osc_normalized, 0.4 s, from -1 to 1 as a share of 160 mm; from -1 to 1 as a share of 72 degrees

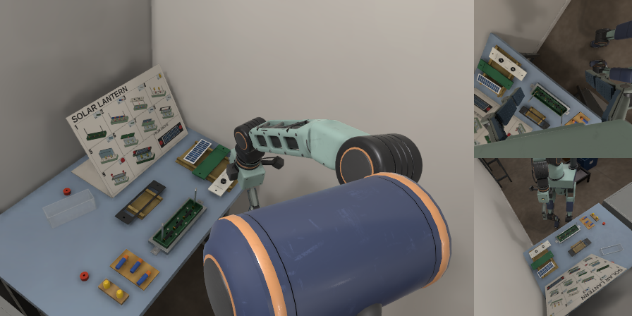R 451 34 213, 14 -9 -99, -98 -18 -12, 138. Base. Camera -174 301 1025, 67 -25 -70, -20 -97 15

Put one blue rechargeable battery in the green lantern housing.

[-0.027, 0.287, -0.062, -0.018, 0.037, 0.020, -1.00, 0.000, 0.000, 0.000]
